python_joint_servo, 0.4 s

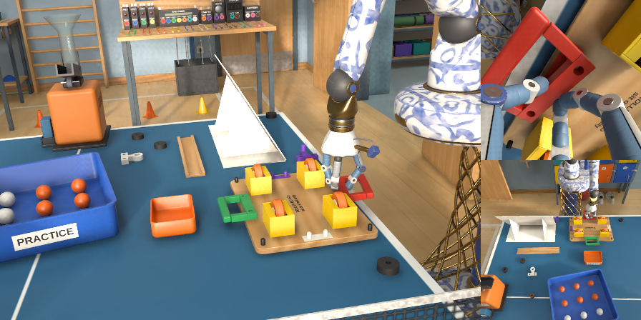R joints -27 48 -4 114 7 19 14, 437 163 48, 1 -1 -100, 100 6 1, 12, tips 0 -24 145, -2 7 139, -10 5 148. Torso joints 593. Base. Camera 821 1204 566, -13 -92 -37, -99 16 -5
arm.servo_j([-0.475, 0.831, -0.071, 1.987, 0.125, 0.326, 0.252])
arm.gripper.move(0.012)
arm.move_thumb(0.000, -0.024, 0.145)
arm.move_index(-0.002, 0.007, 0.139)
arm.move_middle(-0.010, 0.005, 0.148)
torso.move(0.593)
base.move(0.000, 0.000, 0.000)

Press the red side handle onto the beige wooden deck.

arm.servo_j([-0.471, 0.867, -0.067, 1.973, 0.128, 0.306, 0.252])
arm.gripper.move(0.033)
arm.move_thumb(0.000, 0.012, 0.123)
arm.move_index(-0.023, -0.013, 0.113)
arm.move_middle(0.032, -0.018, 0.102)
torso.move(0.591)
